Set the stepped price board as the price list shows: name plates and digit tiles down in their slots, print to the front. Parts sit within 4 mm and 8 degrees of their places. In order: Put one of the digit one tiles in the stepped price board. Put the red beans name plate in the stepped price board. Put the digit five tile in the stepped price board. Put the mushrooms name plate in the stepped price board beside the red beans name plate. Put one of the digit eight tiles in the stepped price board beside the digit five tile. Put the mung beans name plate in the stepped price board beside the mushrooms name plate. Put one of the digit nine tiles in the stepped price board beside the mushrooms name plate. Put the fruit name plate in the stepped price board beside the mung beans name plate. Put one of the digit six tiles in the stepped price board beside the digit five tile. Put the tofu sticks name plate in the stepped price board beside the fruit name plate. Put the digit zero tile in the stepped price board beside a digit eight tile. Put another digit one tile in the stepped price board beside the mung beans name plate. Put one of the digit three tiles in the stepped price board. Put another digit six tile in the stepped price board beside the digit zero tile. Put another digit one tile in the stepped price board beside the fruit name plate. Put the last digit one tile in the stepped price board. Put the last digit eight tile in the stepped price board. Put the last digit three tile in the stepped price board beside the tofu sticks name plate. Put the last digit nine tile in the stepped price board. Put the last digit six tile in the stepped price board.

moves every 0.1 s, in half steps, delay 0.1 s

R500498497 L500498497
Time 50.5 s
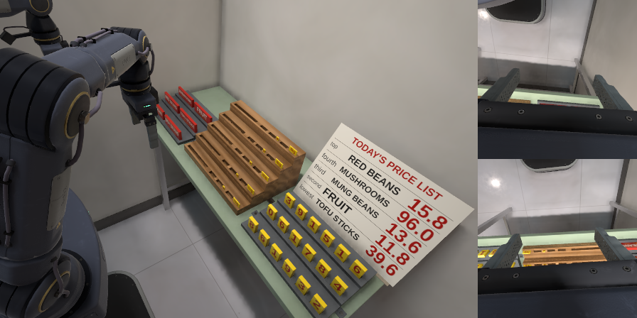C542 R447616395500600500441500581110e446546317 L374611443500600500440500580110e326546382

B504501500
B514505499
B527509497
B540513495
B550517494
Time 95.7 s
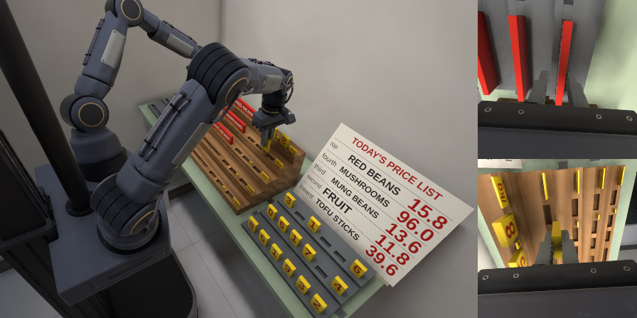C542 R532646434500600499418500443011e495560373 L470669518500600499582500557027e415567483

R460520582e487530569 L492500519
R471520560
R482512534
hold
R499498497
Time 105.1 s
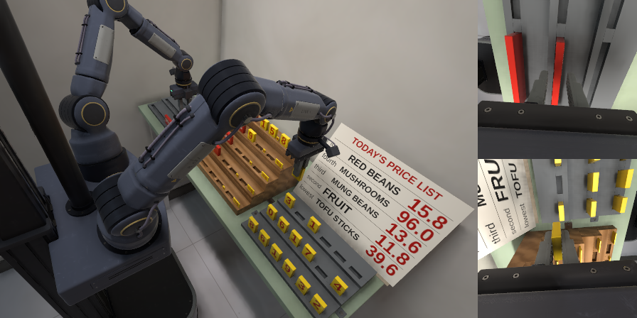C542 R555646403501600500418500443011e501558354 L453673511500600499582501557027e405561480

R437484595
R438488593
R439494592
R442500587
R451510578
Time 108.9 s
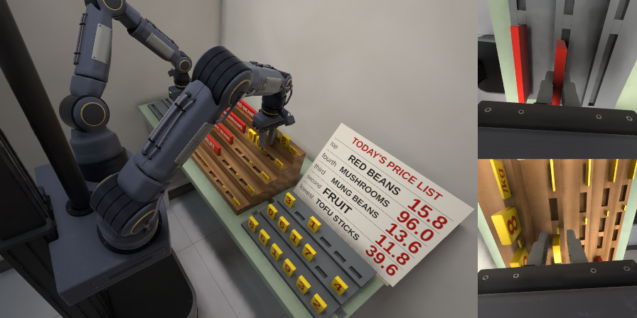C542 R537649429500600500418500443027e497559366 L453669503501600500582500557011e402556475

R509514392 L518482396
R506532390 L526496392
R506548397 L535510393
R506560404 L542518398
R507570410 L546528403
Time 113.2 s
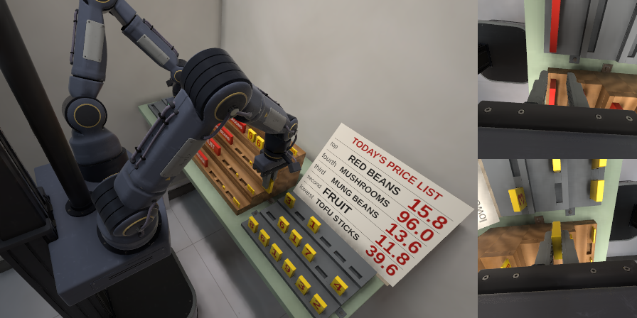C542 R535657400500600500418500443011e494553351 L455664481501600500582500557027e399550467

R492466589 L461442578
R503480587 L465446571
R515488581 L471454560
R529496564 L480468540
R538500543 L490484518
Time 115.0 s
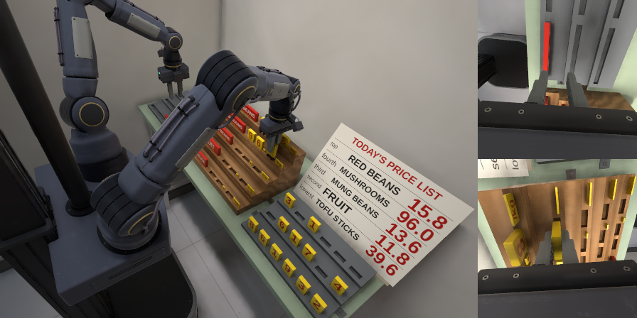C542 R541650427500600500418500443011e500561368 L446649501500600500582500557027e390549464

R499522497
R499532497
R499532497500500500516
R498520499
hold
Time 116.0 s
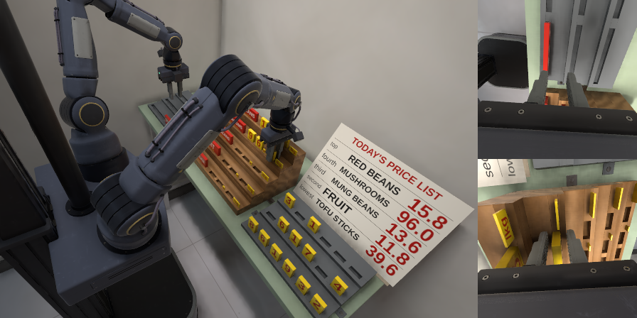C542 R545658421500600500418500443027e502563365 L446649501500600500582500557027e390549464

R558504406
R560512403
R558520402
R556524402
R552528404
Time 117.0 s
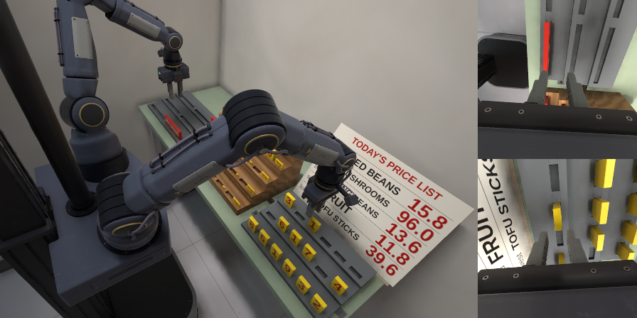C542 R572669374500600500418500443027e513569344 L446649501500600500582500557027e390549464

hold
R498498499
hold
R498502499
R498526499
R498552499
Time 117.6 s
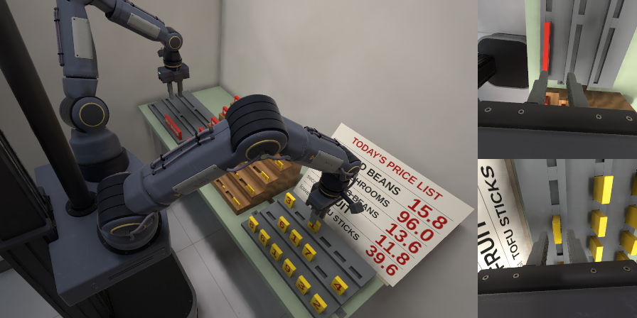C542 R573670372500600500418500443027e514570343 L446649501500600500582500557027e390549464

R498552499
R498532499
R498512499501500498500
hold
hold
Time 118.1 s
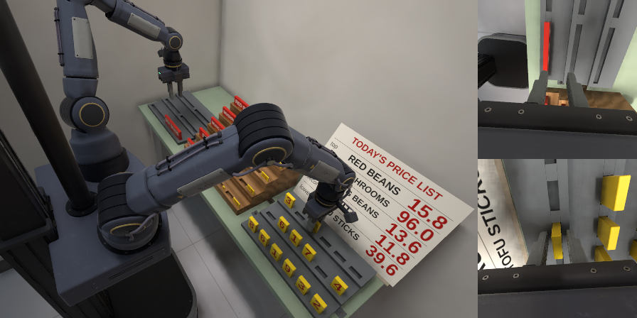C542 R573680372500600500418500443027e516574344 L446649501500600500582500557027e390549464

R498498499500500500473
hold
hold
hold
hold
hold
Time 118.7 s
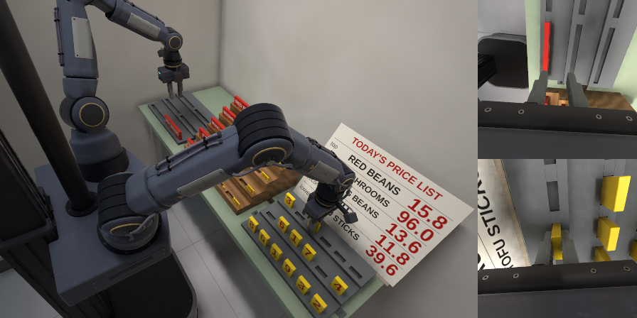C542 R573680372500600500418500443011e516574344 L446649501500600500582500557027e390549464

R499494502
R497470501
R495442504
R480434518
R464442538
R447450556
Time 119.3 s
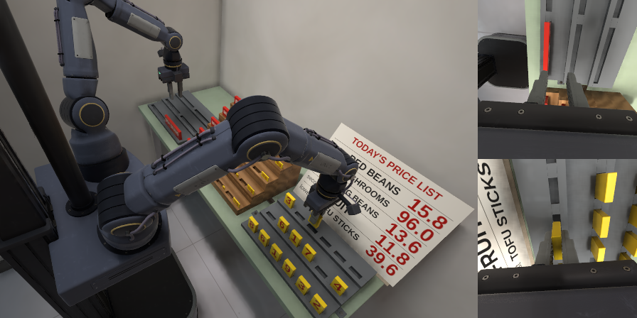C542 R571669375501600500418501443011e511567344 L446649501500600500582500557027e390549464

R435454569
R429460575
R428466579
R427472581
R425474584
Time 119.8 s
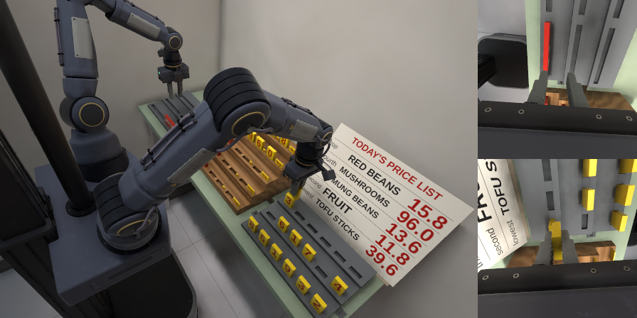C542 R554658394501600500418500443011e502559350 L446649501500600500582500557027e390549464

R426478582
R424482586
R424490586
R425494587
R429500585e479502558
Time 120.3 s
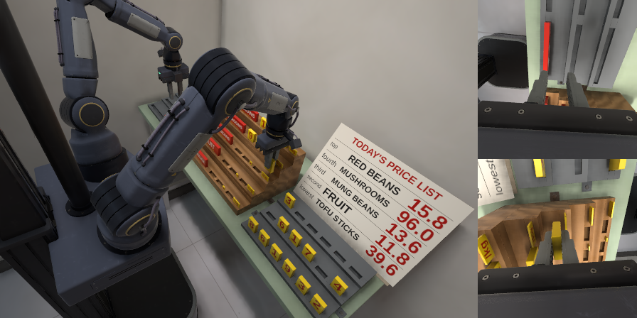C542 R534654417501600500418500443011e496557361 L446649501500600500582500557027e390549464

R430506583
R431514581
R440516573
R451518561
R460516548
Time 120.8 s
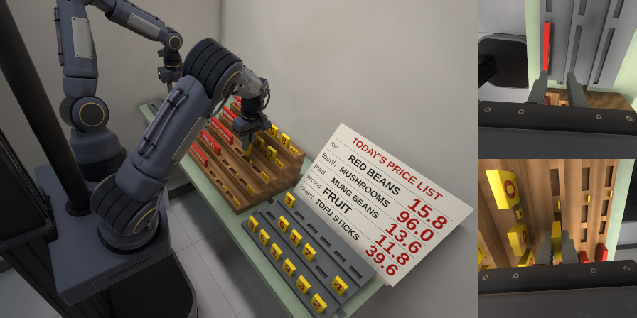C542 R517657438500600500418500443011e492559376 L446649501500600500582500557027e391549464

R477510526
hold
hold
hold
hold
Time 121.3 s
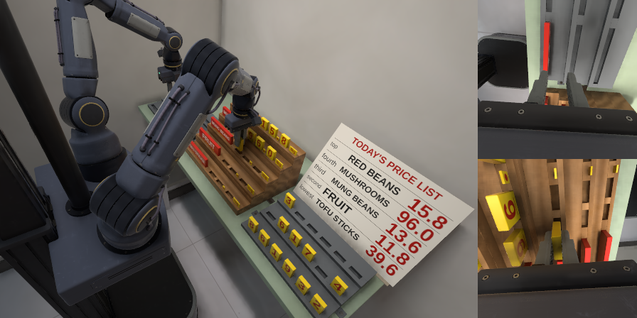C542 R513659443500600500418500443011e491561379 L446649501500600500582500557027e390549464

R499510497
R499522497
R501530496
R499530497501500498516
R499522497
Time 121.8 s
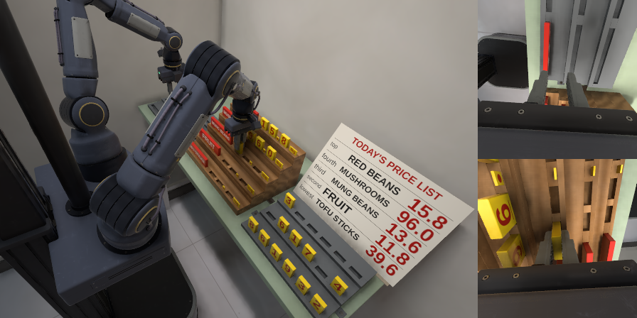C542 R513665443501600500418500443011e492563381 L446649501500600500582500557027e391549464

hold
R499502497
hold
hold
R502496494
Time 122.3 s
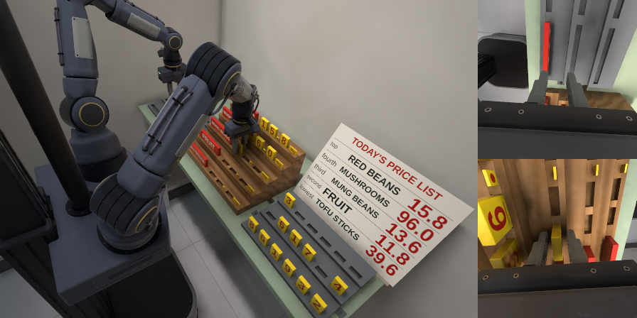C542 R513666443501600500418501443027e492563381 L446649501500600500582500557027e391549464

R513490475
R526482452
R539476430
R546474415
R551478409
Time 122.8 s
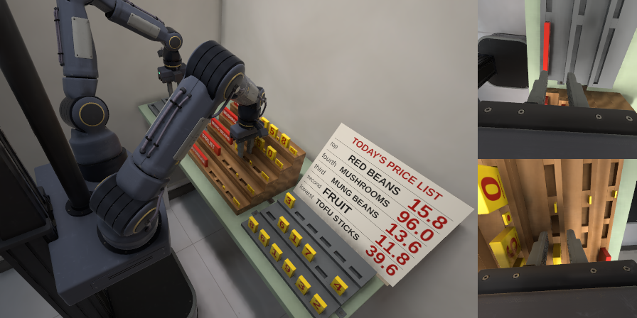C542 R521662430501600500418501443027e494558370 L446649501500600500582500557027e390549464

R557480403
R560486403
R564494404
R566508412
R570518424
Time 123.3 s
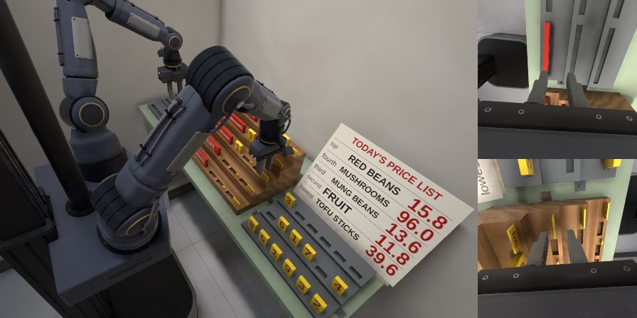C542 R537660406501600500418501443027e498556354 L446649501500600500582500557027e391549464

R575530440
R577536456
R571538471
R559532482
R533520491
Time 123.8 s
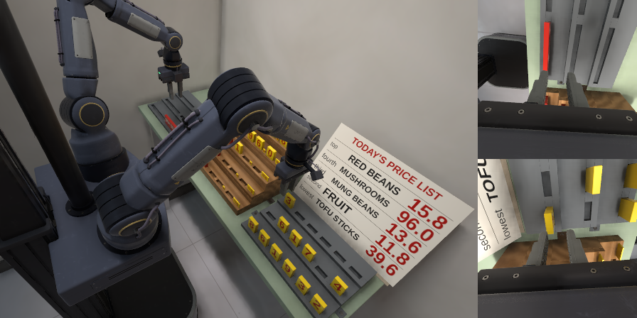C542 R556669395500600500418500443027e508564353 L446649501500600500582500557027e391549464

hold
hold
R498496499
hold
hold
R500528500
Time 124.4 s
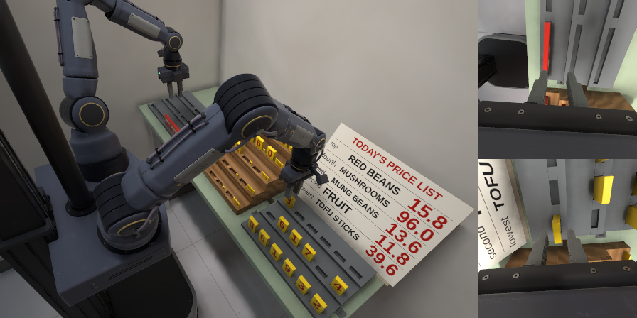C542 R557670395501600500418501443027e508565353 L446649501500600500582500557027e390549464

R500554500
R499552497
R499530497500500500500
R498512499
hold
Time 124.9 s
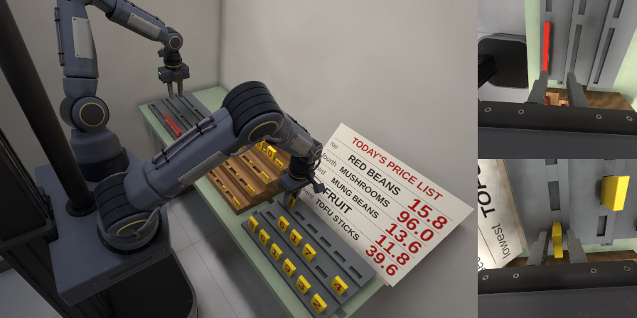C542 R557679395500600500418500443027e512570355 L446649501500600500582500557027e390549464

hold
R498498499500500500473
hold
hold
hold
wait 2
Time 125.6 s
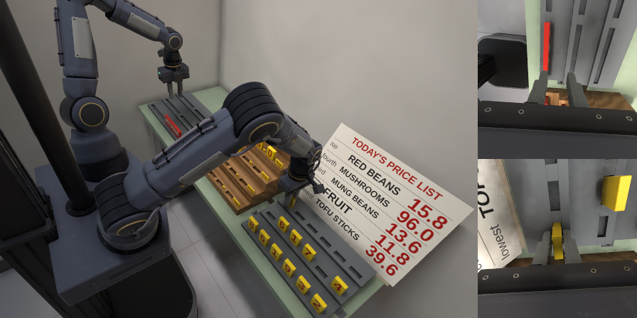C542 R557679395501600500418500443011e512570355 L446649501500600500582500557027e390549464

R498494499
R498470499
R494442501
R482420512
R466410525
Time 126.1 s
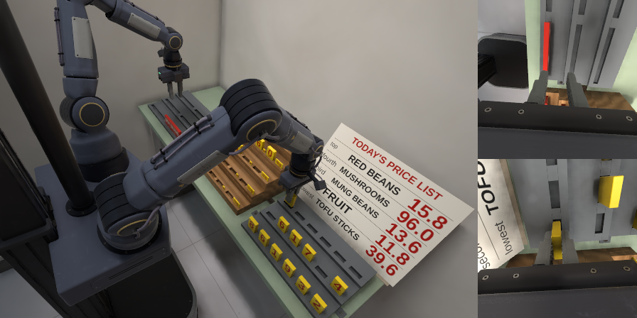C542 R557672395501600500418501443011e508565353 L446649501500600500582500557027e390549464

R449412542
R438424554
R429440568
R426458575
R424476581e472490544
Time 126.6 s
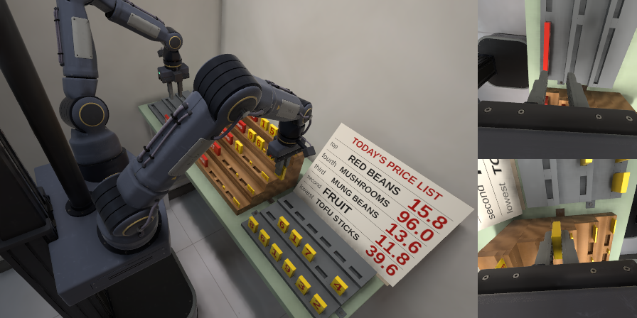C542 R542652409501600500418501443011e498556356 L446649501500600500582500557027e391549464

R423490583
R425506580
R431520571
R446538553
R466546532
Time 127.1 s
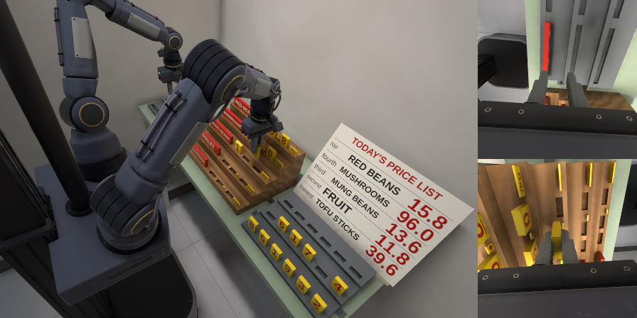C542 R523653430501600500418500443011e493557369 L446649501500600500582500557027e391549464

R482534512
hold
R499500497
hold
hold
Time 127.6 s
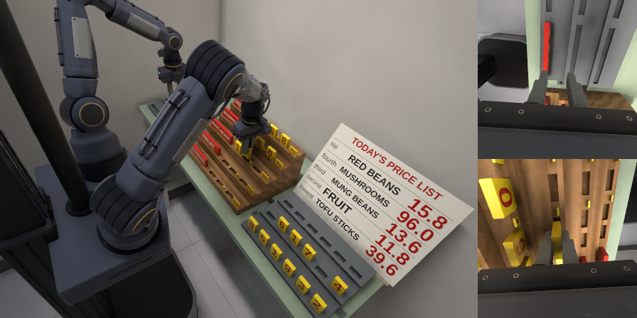C542 R520659433501600500418500443011e494559372 L446649501500600500582500557027e390549464

R499508497
R499518497
R499528497
R501532498500500500516
R499522497
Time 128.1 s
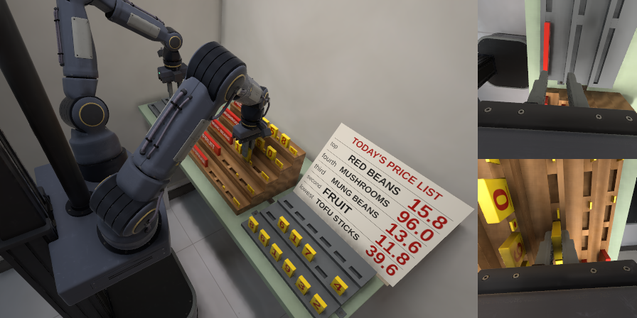C542 R520664433501600499418500443011e495561374 L446649501500600500582500557027e390549464

hold
hold
hold
hold
R501494496
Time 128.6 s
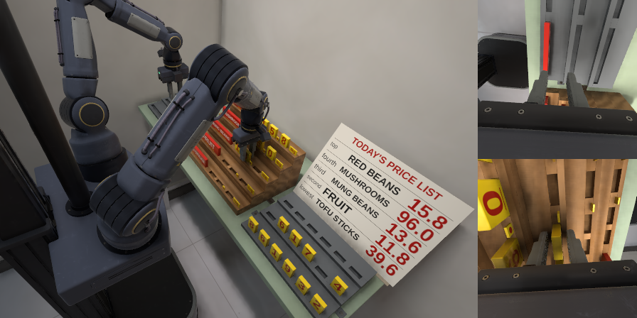C542 R520666433500600500418500443027e495561374 L446649501500600500582500557027e391549464

R506478485
R514462469
R532464447
R548478427
R558494413
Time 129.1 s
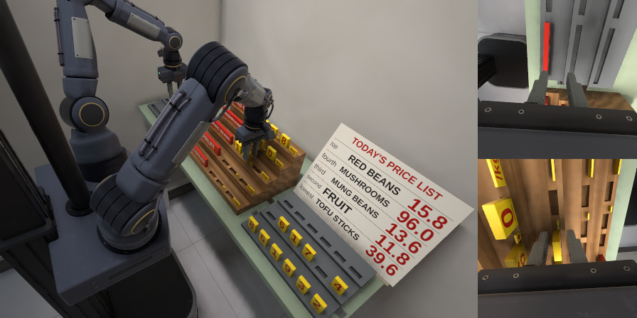C542 R525660425501600500418500443027e496557365 L446649501500600500582500557027e390549464

R562504407
R563512402
R557520403
R552526400
R543530399
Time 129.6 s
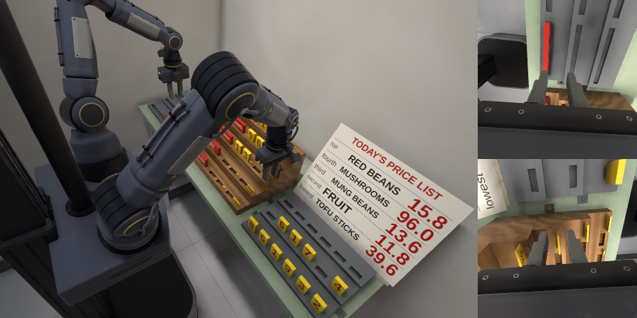C542 R541663400500600500418500443027e500557351 L446649501500600500582500557027e390549464

R533534399
R526534403
R519530416
R513524431
R507514461
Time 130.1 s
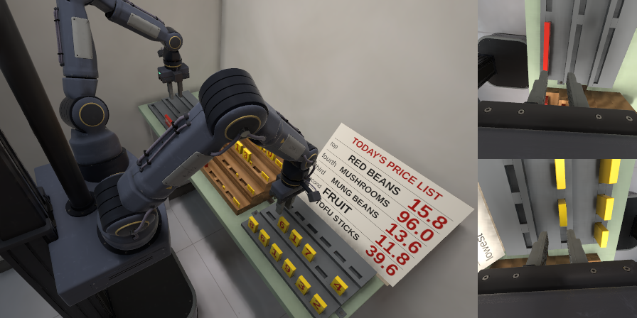C542 R549671376500600500418500443027e503559341 L446649501500600500582500557027e390549464

hold
hold
hold
R498498499
hold
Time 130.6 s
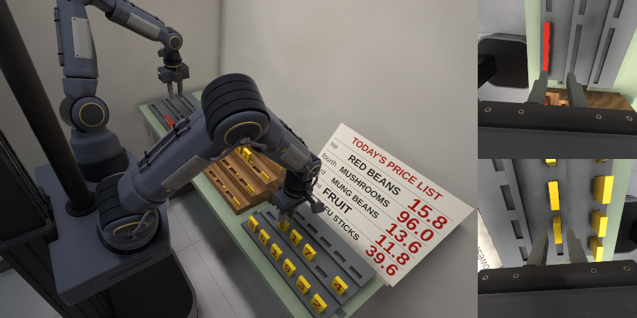C542 R550673373500600500418500443027e503559340 L446649501500600500582500557027e391549464

R498514499
R498542499
R497554498
R497540498
R498520499
